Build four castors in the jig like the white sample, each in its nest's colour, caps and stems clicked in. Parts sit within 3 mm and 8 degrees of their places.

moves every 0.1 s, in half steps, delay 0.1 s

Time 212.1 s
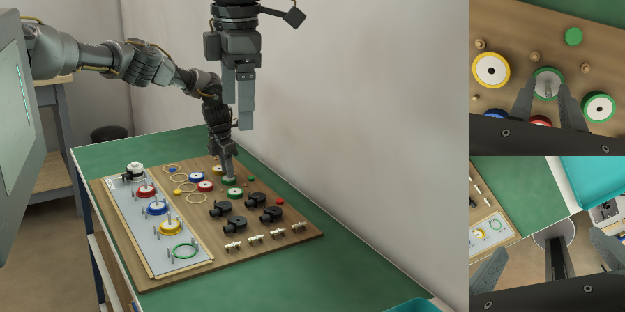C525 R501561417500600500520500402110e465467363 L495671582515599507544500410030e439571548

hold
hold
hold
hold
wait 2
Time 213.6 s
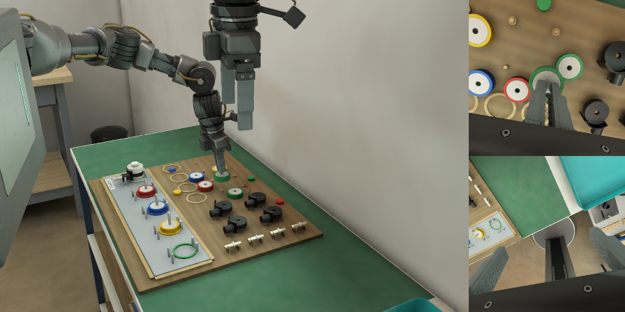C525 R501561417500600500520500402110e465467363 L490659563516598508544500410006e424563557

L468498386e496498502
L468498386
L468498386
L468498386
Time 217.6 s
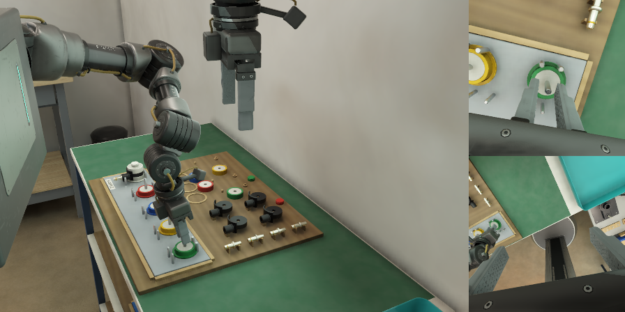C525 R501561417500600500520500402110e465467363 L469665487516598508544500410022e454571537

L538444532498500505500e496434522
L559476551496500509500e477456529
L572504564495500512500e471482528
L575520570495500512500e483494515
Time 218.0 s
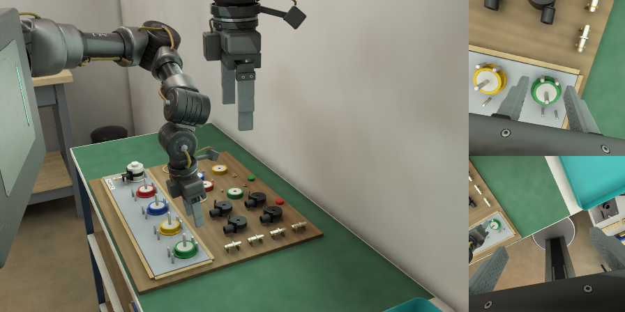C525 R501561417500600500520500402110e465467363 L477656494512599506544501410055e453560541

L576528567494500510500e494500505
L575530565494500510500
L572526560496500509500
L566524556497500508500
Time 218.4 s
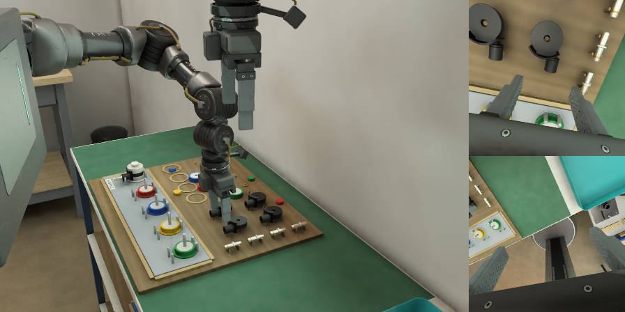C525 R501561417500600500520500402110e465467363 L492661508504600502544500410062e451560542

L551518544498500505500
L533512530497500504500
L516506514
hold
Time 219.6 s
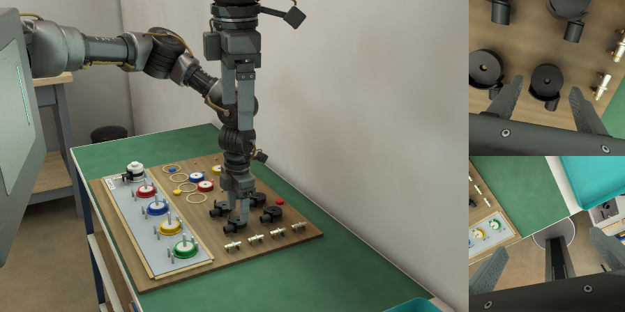C525 R501561417500600500520500402110e465467363 L502668515500600500544500410062e456563537

L500532500
L500520500
L500508500
hold
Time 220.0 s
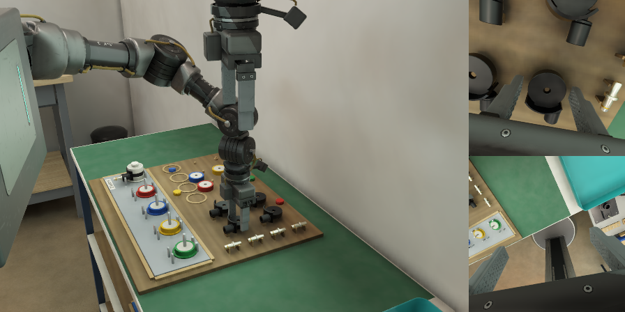C525 R501561417500600500520500402110e465467363 L502674515500600501544500410062e457568535

hold
L500500500500500500472
hold
hold
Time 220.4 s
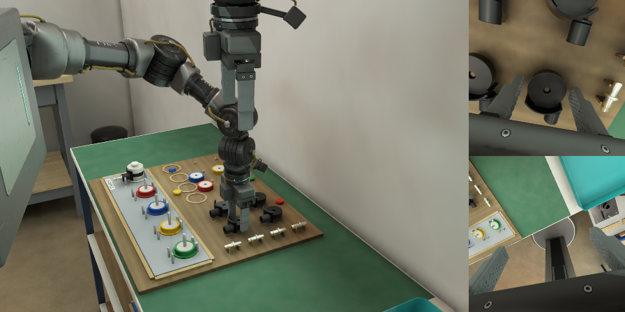C525 R501561417500600500520500402110e465467363 L502674515500600501544500410057e457568535

hold
hold
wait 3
L500486500
L496472497
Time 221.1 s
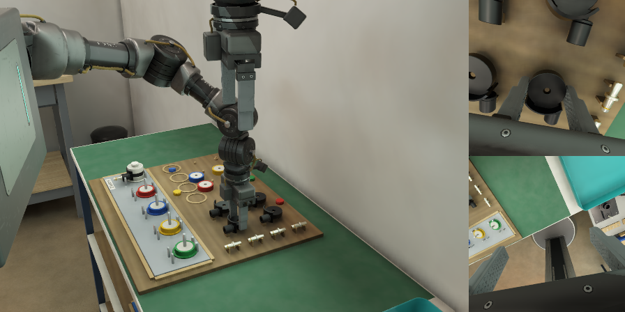C525 R501561417500600500520500402110e465467363 L502674515500600501544500410047e457568535

L480456483
L460450464
L441452449e479470526
L429456439e485476519
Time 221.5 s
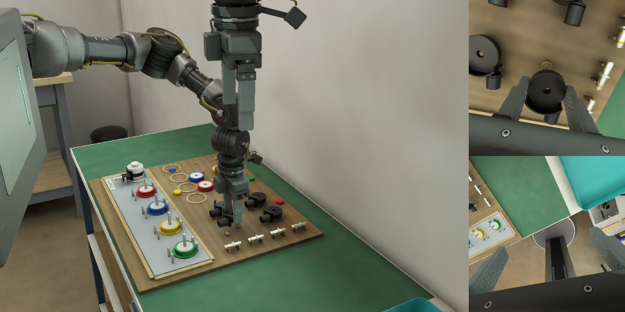C525 R501561417500600500520500402110e465467363 L497666511501600501544500410047e454564539

L423462436e486482516
L423462436e493486508
L423464436
L425466435
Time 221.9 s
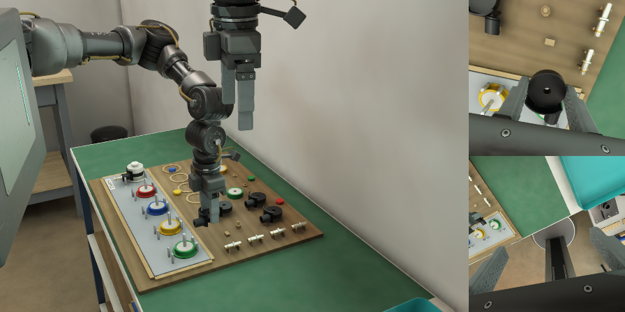C525 R501561417500600500520500402110e465467363 L482658499501600501544500410047e452560542

L432488440
L443510448
L462528470
L485530487
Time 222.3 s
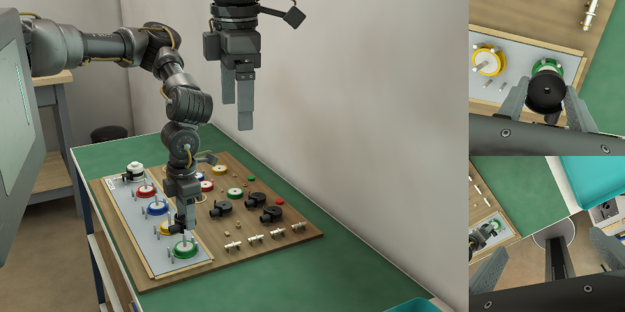C525 R501561417500600500520500402110e465467363 L470656488501600501544500410047e453561540

L497522499
hold
hold
hold
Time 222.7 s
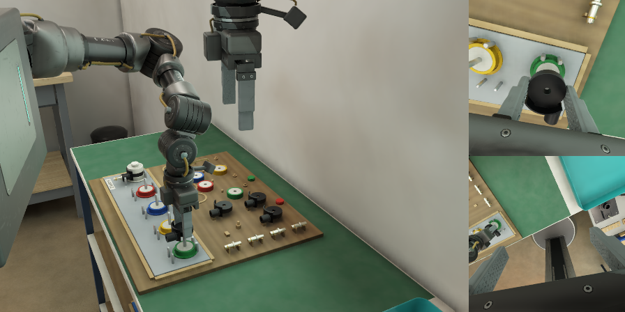C525 R501561417500600500520500402110e465467363 L469660487500600500544500410047e454564539

hold
L502508499
L502518499
L500534500
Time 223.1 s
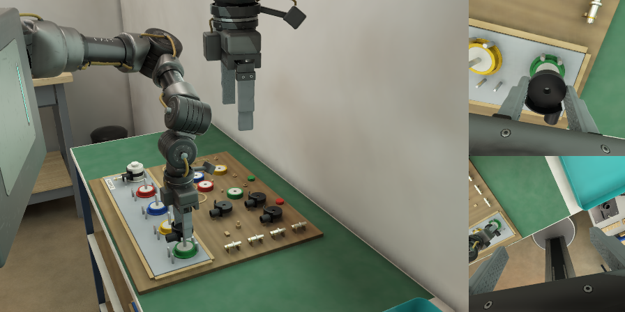C525 R501561417500600500520500402110e465467363 L469661487500600501544500410047e454564539

L500542500
L500544500
L499536498
L499522498
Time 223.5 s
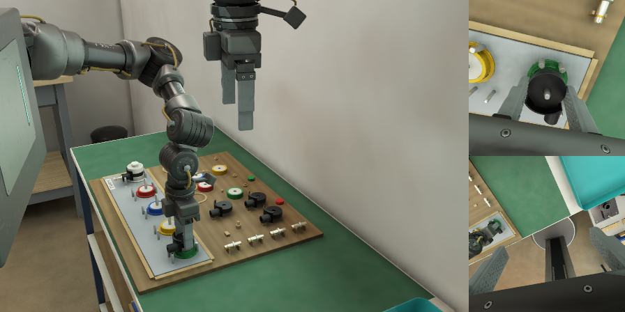C525 R501561417500600500520500402110e465467363 L469669487500600500544500410047e453570538

hold
hold
L500500500500500500511
Le505494497
hold
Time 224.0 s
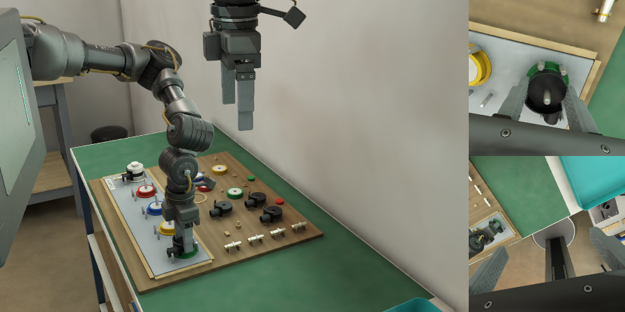C525 R501561417500600500520500402110e465467363 L469670487500600501544500410047e453572538

hold
L500498500
L500484500
L504470504
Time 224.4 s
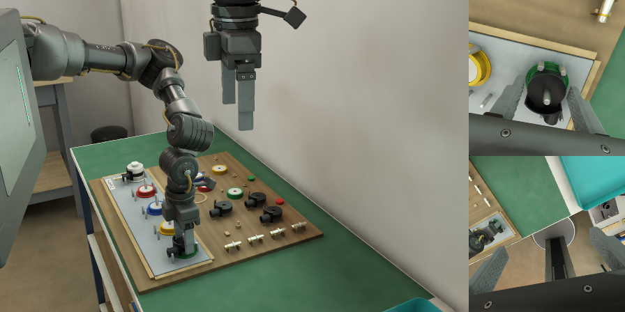C525 R501561417500600500520500402110e465467363 L469670487500600501544500410058e453571537

L530468521502500499500
L561474541501500497504
L583486559
L594494567501500497500
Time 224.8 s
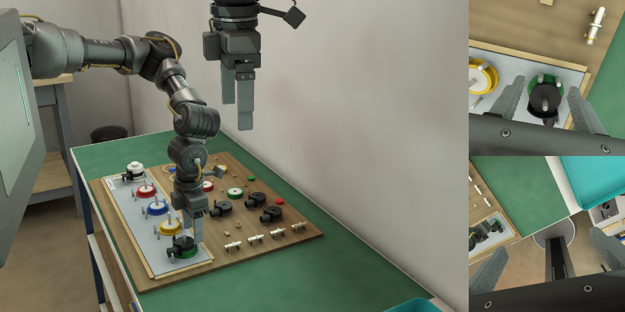C525 R501561417500600500520500402110e465467363 L476665492501600501544500410062e453566539

L595500569
L597500568503500496500e515484490
L597500568e522486482
L598498567502500495500e527492478
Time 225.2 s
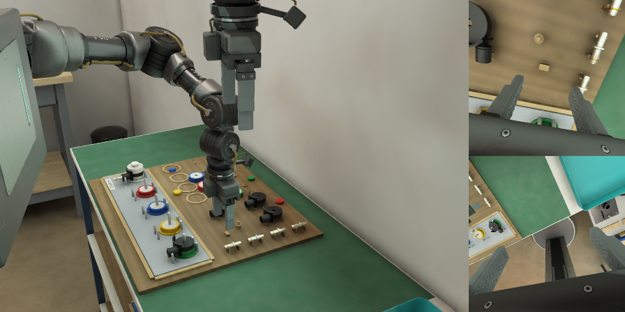C525 R501561417500600500520500402110e465467363 L495665506502600502544500410062e454563539

L597500568e530498471
L597500570
L594500567503500496500
L588500561
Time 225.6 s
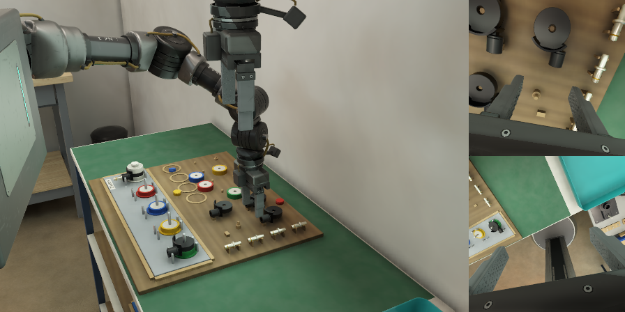C525 R501561417500600500520500402110e465467363 L514665519504600502544500410062e460562533

L568500547503500496500
L545500531
L521500516
hold
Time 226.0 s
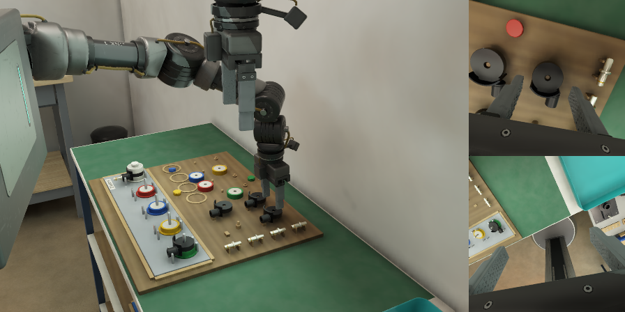C525 R501561417500600500520500402110e465467363 L527665528506600503543500410062e468565523

hold
hold
hold
L499508498499498503500
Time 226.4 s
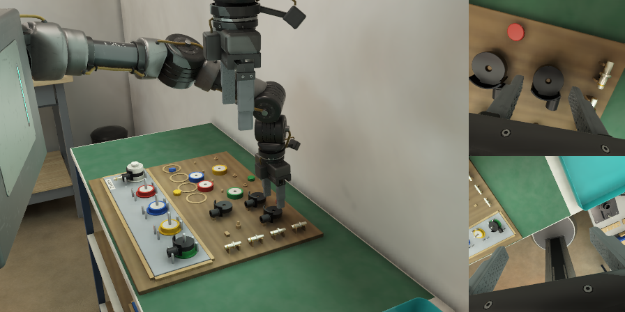C525 R501561417500600500520500402110e465467363 L527665528506600503544500410062e469565522

L500520496497498504500
L500532496497500504500
L501538497
L500536500
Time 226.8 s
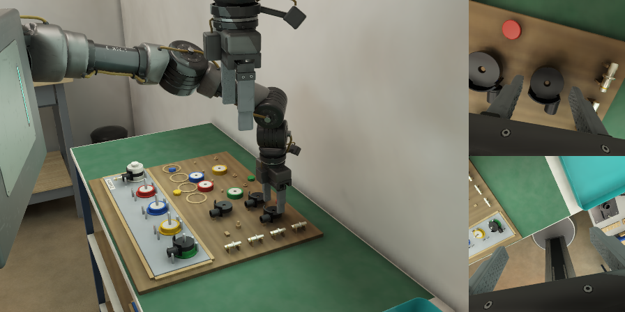C525 R501561417500600500520500402110e465467363 L527669528504600502544500410062e470568518

L499528498
L500514500500500500500
L499506498
L500500500
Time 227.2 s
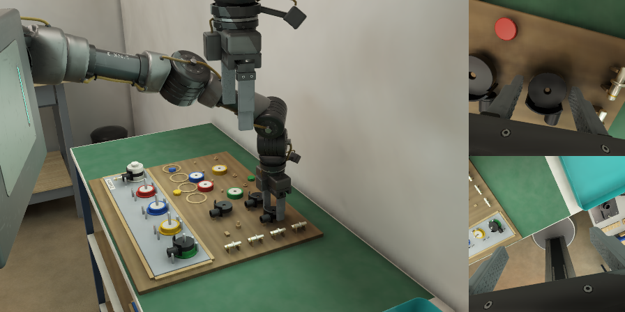C525 R501561417500600500520500402110e465467363 L527674527504600502544500410062e471573514

L500500500500500500472
hold
hold
hold
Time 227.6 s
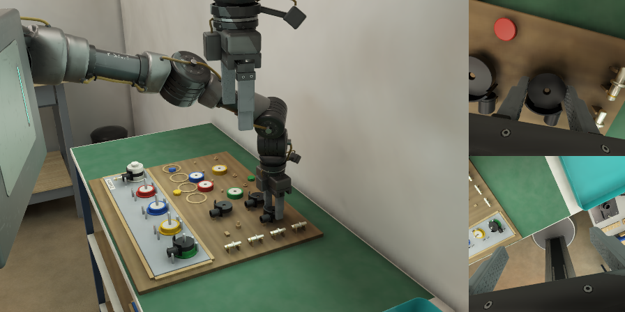C525 R501561417500600500520500402110e465467363 L527674527504600501544500410047e472573513

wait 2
L498486501
L493472499
L468460494
L437460487
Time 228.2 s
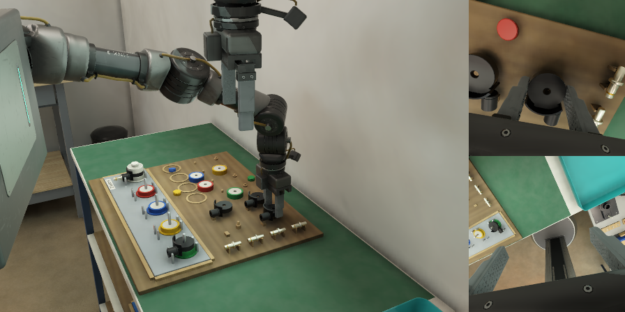C525 R501561417500600500520500402110e465467363 L527672527504600502544500410047e471571516

L412462481
L399470477e421480593
L393476473
L391480474
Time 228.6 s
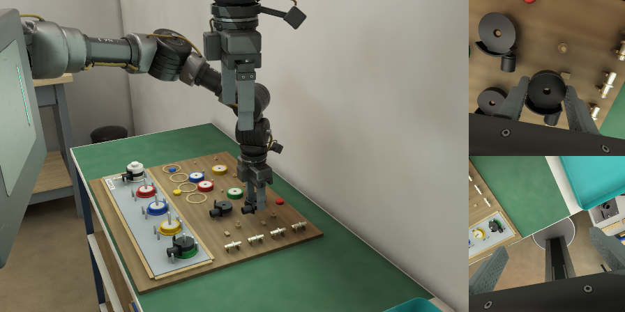C525 R501561417500600500520500402110e465467363 L512665524504600502544500410047e458564535

L391480474
L391480474
L389480475
L391480474
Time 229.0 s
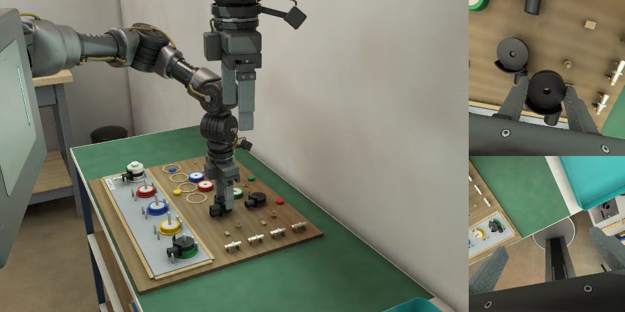C525 R501561417500600500520500402110e465467363 L491660519504600502544500410047e443562548

L391480474
L394482475e447486529
L399492477e450494525
L410502480e461502515
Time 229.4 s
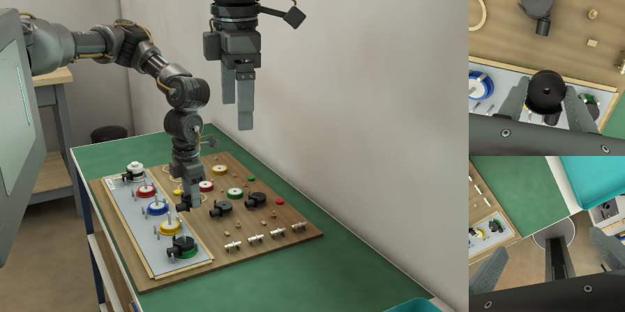C525 R501561417500600500520500402110e465467363 L470656514504600502544500410047e431560555

L440518487
L474528493
L495522498
L502510499
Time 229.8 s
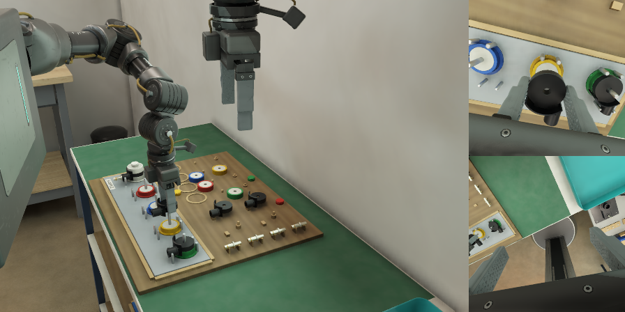C525 R501561417500600500520500402110e465467363 L457659512504600502544500410047e426562557

hold
hold
hold
hold
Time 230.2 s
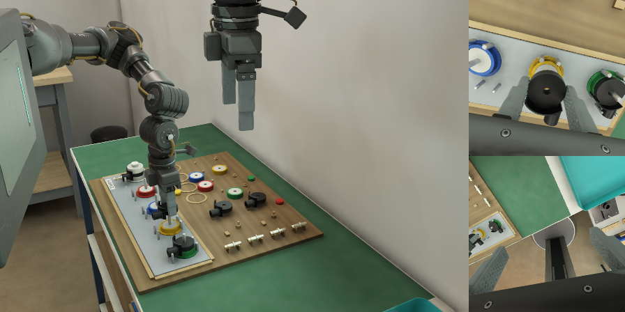C525 R501561417500600500520500402110e465467363 L457660512504600502544500410047e426562556

L500508500
L500518500
L500532500
L500542500
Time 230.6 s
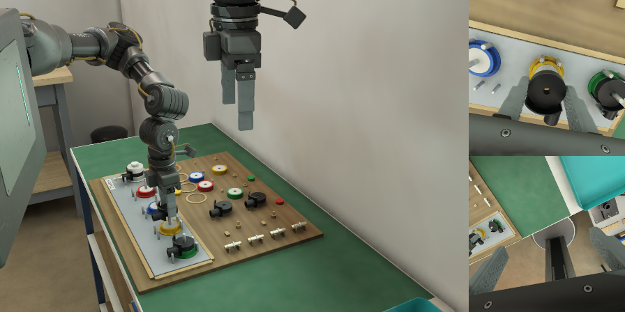C525 R501561417500600500520500402110e465467363 L457662512504600501544500410047e426563556

L500544500
L500536500
L500520500
hold
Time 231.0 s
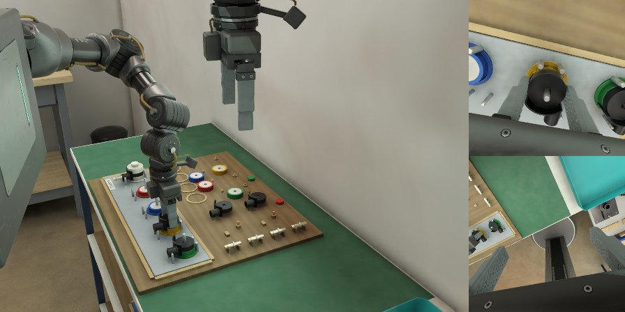C525 R501561417500600500520500402110e465467363 L457670512504600502544500410047e427568555

hold
L499502498500500500511
hold
hold
hold
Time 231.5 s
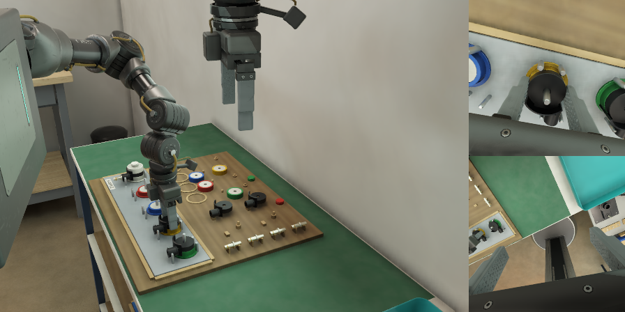C525 R501561417500600500520500402110e465467363 L457671511504600502544500410052e427568555

L500496500
L500484500
L504474503
L524468517
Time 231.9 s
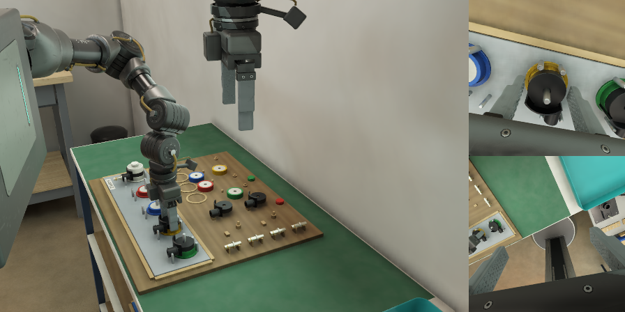C525 R501561417500600500520500402110e465467363 L457670512504600502544500410058e426568555

L551472535498500501504
L574484550499500503500
L583496559499500503500
L591500562499500503500e539488485
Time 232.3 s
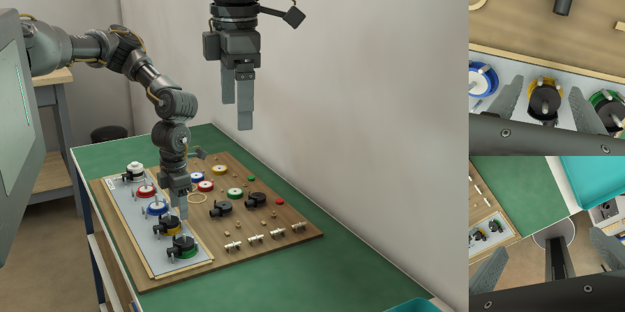C525 R501561417500600500520500402110e465467363 L465665517503600501544499410062e427564556

L588500561499500503500
L585500558499500503500
L579500555
L561500541
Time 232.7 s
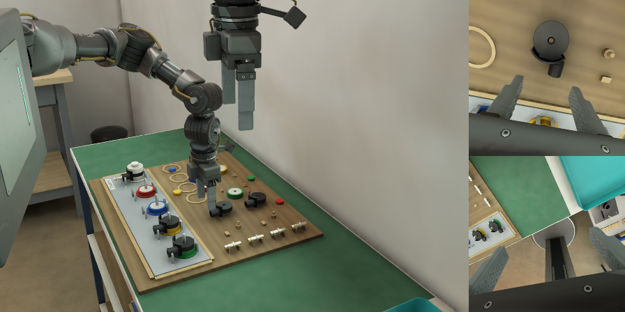C525 R501561417500600500520500402110e465467363 L483665529501600500544499410062e436563552

L540500527
L518500513501500502500
hold
hold
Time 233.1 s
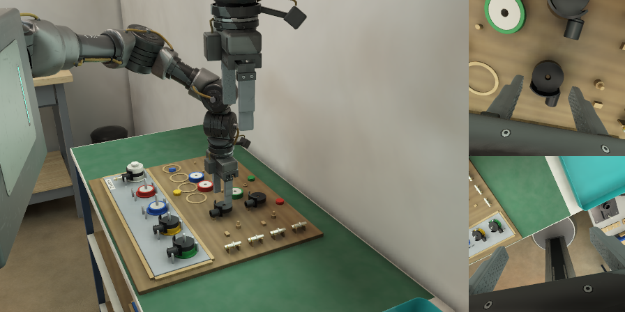C525 R501561417500600500520500402110e465467363 L492665536500600500544500410062e441563549

hold
L500500500
hold
L502508499
L504518498501500497500
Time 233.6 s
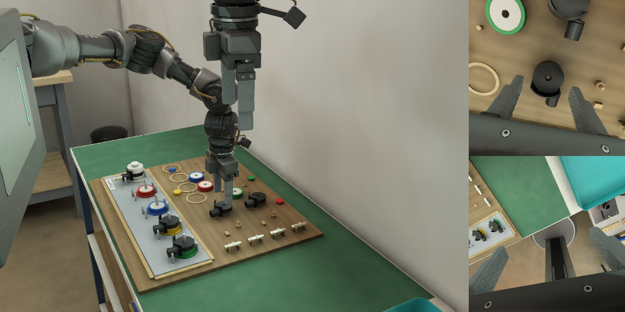C525 R501561417500600500520500402110e465467363 L492665536500600500544500410062e442563548

L502532499
L500538500
L499536498
L501526497
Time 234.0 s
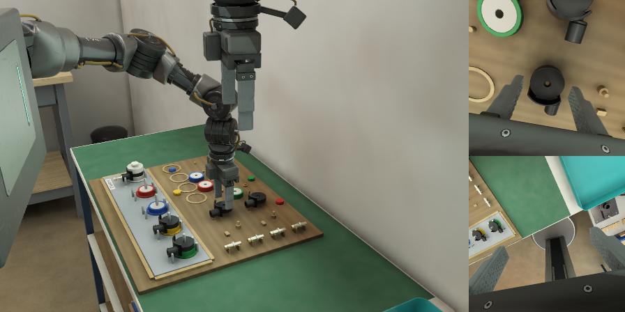C525 R501561417500600500520500402110e465467363 L492671536501600500544500410062e442566547

L500516500
hold
hold
L500498500500500500472
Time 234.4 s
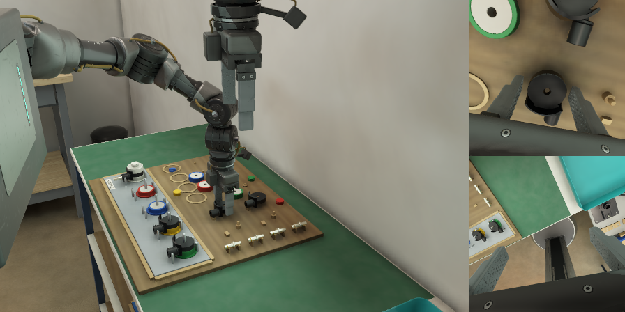C525 R501561417500600500520500402110e465467363 L492674536501600500544500410062e443569546

hold
hold
hold
hold
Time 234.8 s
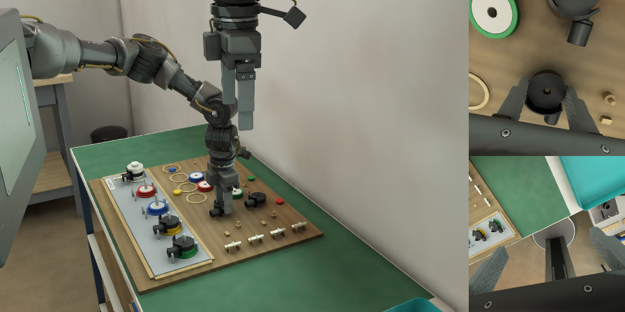C525 R501561417500600500520500402110e465467363 L492674536501600500544500410047e443569546

hold
L499486498
L496470500
L478450500
L451442500
L420448502e431462546
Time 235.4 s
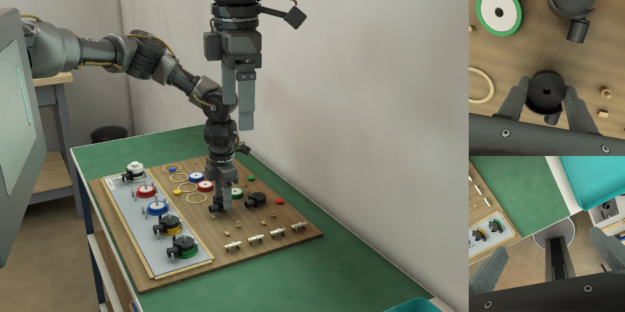C525 R501561417500600500520500402110e465467363 L491669536501600500544500410047e441566548

L401464503e418470546
L391472501e411474542
L391474501
L394474502
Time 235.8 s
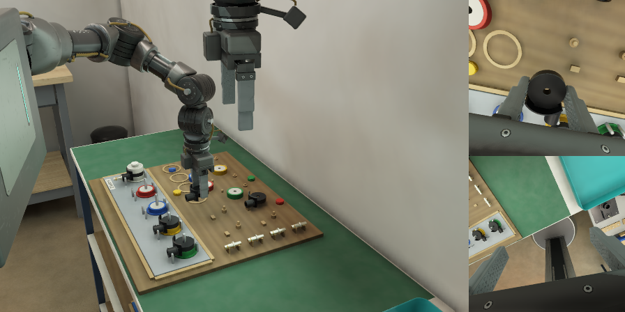C525 R501561417500600500520500402110e465467363 L473661536501600501544500410047e425559557

L395478501
L399486499
L409498501498498501500
L440516501
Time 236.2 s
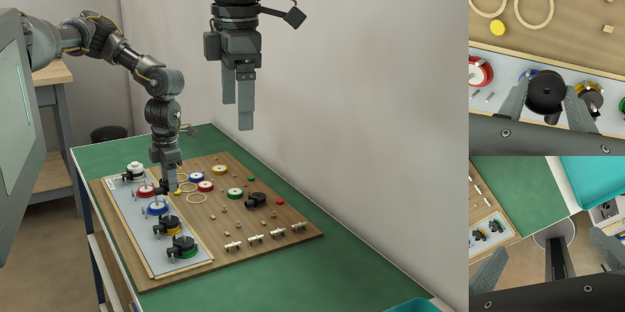C525 R501561417500600500520500402110e465467363 L452656536501600500544500410047e407556563

L474526502
L496522500
hold
hold
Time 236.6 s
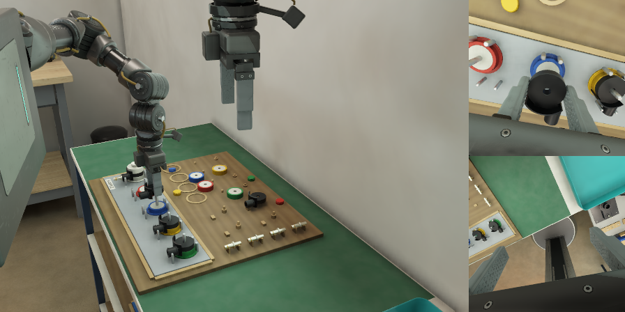C525 R501561417500600500520500402110e465467363 L444660537501600499545499411047e401556563

hold
hold
hold
L500508500500502500500
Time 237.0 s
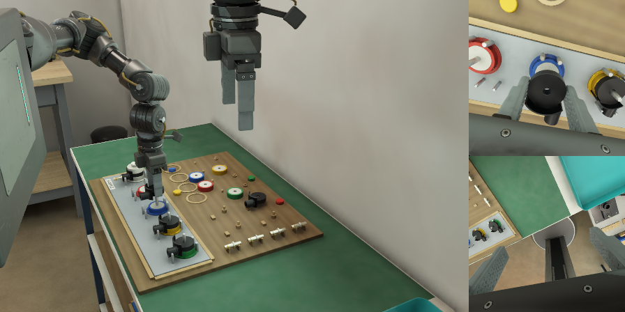C525 R501561417500600500520500402110e465467363 L445660536501600500545499411047e401557563

L501518502502504499500
L500534500
L500542500
L500544500
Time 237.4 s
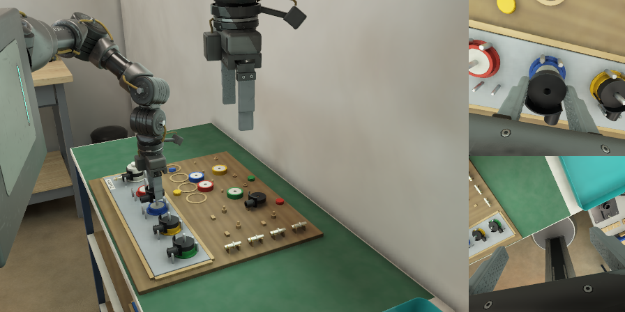C525 R501561417500600500520500402110e465467363 L445664537501600500543500410047e402558563

L500536500
L500520500
L498508501
hold
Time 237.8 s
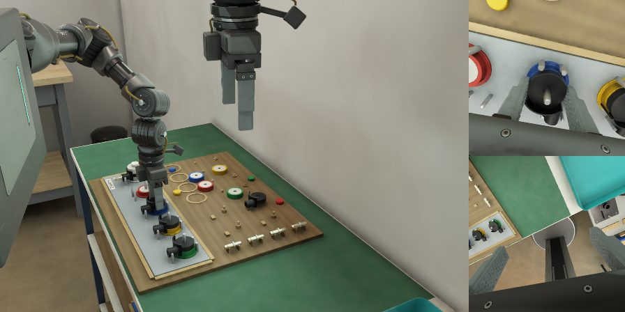C525 R501561417500600500520500402110e465467363 L445671537501600500543500410047e404561562

hold
hold
L500502500500500500511
hold
hold
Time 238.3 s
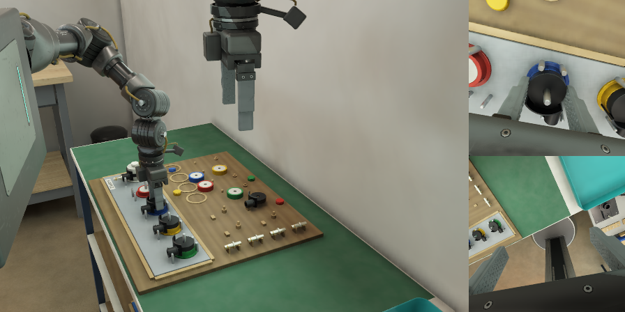C525 R501561417500600500520500402110e465467363 L445671537501600500543500410047e404561562

hold
L500488500
L499472498
L516454501500500500504
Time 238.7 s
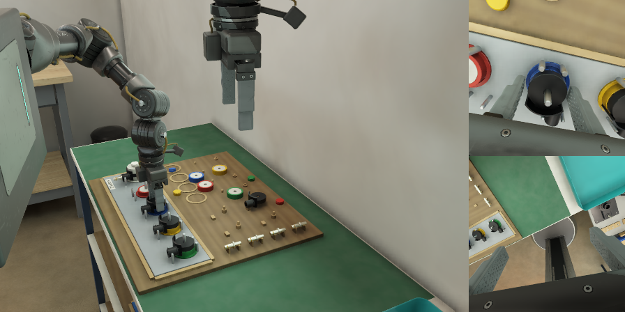C525 R501561417500600500520500402110e465467363 L445671537501600500543500410058e404561562

L546446506e521476501
L580454514501500497500e548484494
L605480517e576494487
L619500519502500499500
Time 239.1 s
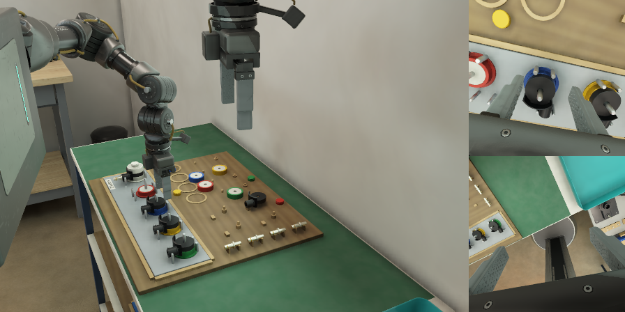C525 R501561417500600500520500402110e465467363 L452661538502600500543499410062e407557562

L626508520502500499500
L623508519503500496500
L622508520
L622508520503500496500
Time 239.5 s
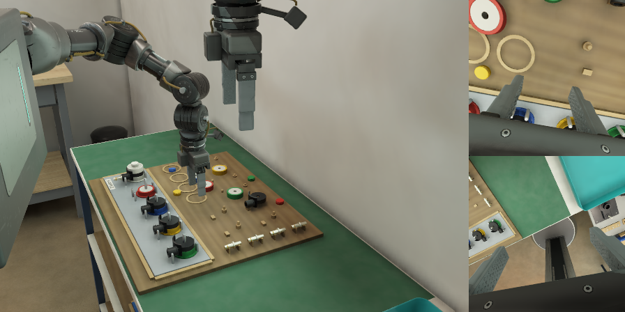C525 R501561417500600500520500402110e465467363 L476662542503600501543500410062e425559557

L623508519
L623508519503498496500
L621508518
L603508518503500496500
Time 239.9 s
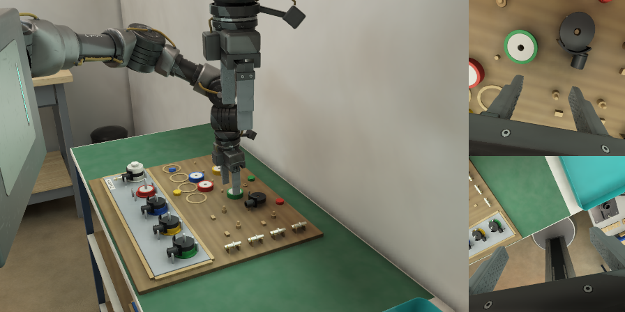C525 R501561417500600500520500402110e465467363 L500664546504600502544500410062e445563546

L575506512
L542504508
L518500504
hold
